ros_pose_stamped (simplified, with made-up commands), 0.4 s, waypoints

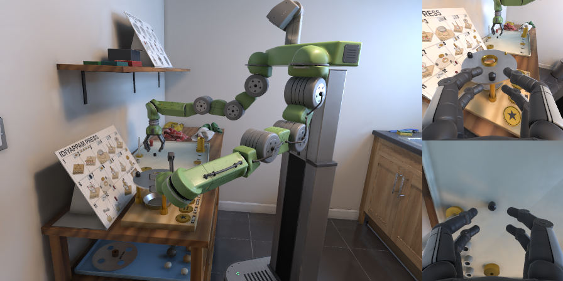R 573 -513 907, 0 0 -100, -98 22 0, 52, tips 18 -34 147, 18 34 146, -18 34 147, -18 -34 146. L 585 213 1019, 5 -94 -34, -100 -4 -4, 36, tips 18 26 147, 18 -26 147, -18 -26 147, -18 26 146. Base. Camera 672 1018 1378, -27 -93 -26, -96 27 4
right_pose: {position: {x: 0.5728, y: -0.5125, z: 0.9072}, orientation: {x: 0.625, y: -0.780, z: 0.001, w: 0.001}}
right_gripper: {position: 0.0518}
right_thumb: {thumb_x: 0.0185, thumb_y: -0.0341, thumb_z: 0.1469}
right_index: {index_x: 0.0184, index_y: 0.0337, index_z: 0.1463}
right_middle: {middle_x: -0.0184, middle_y: 0.0335, middle_z: 0.1465}
right_ring: {ring_x: -0.0184, ring_y: -0.0335, ring_z: 0.1464}
left_pose: {position: {x: 0.5849, y: 0.2130, z: 1.0185}, orientation: {x: 0.583, y: -0.573, z: 0.426, w: 0.388}}
left_gripper: {position: 0.0358}
left_thumb: {thumb_x: 0.0184, thumb_y: 0.0262, thumb_z: 0.1466}
left_index: {index_x: 0.0184, index_y: -0.0257, index_z: 0.1467}
left_middle: {middle_x: -0.0184, middle_y: -0.0256, middle_z: 0.1467}
left_ring: {ring_x: -0.0184, ring_y: 0.0255, ring_z: 0.1462}
base: {forward: 0.0000, left: 0.0000, turn_left: 0.000}

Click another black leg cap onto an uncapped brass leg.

right_pose: {position: {x: 0.5729, y: -0.5126, z: 0.9072}, orientation: {x: 0.625, y: -0.780, z: 0.001, w: 0.001}}
right_gripper: {position: 0.0511}
right_index: {index_x: 0.0184, index_y: 0.0335, index_z: 0.1464}
right_middle: {middle_x: -0.0184, middle_y: 0.0339, middle_z: 0.1466}
right_ring: {ring_x: -0.0184, ring_y: -0.0338, ring_z: 0.1464}
left_pose: {position: {x: 0.5849, y: 0.2219, z: 1.0226}, orientation: {x: 0.662, y: -0.646, z: 0.282, w: 0.256}}
left_gripper: {position: 0.0356}
left_thumb: {thumb_x: 0.0184, thumb_y: 0.0263, thumb_z: 0.1465}
left_index: {index_x: 0.0184, index_y: -0.0250, index_z: 0.1467}
left_middle: {middle_x: -0.0184, middle_y: -0.0253, middle_z: 0.1465}
left_ring: {ring_x: -0.0184, ring_y: 0.0259, ring_z: 0.1463}
base: {forward: 0.0000, left: 0.0000, turn_left: -0.001}
